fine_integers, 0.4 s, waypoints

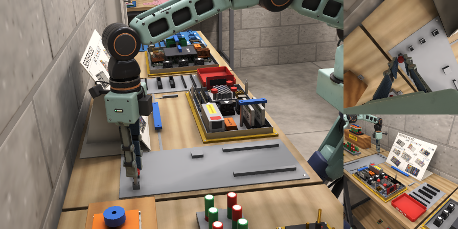R 673 228 61, 1 0 -100, -34 -94 -1, 20. Base. Camera 637 1000 511, -7 -92 -40, -99 10 -6
67251,22795,6113,-30884,5462,-110,2011,0,0,0

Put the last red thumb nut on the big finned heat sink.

64420,17538,10791,-31332,2509,-113,1247,2,-16,0
